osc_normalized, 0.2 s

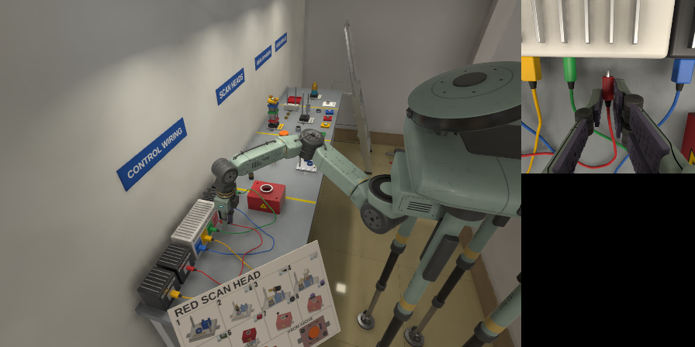R 771 80 904, 12 0 -99, 2 -100 0, 13. Base. Camera 376 703 1672, 29 -74 -61, -95 -32 -5

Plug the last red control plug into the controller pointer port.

[0.056, 0.002, -0.003, -0.005, 0.042, 0.000, 0.99, 0.000, 0.000, 0.000]
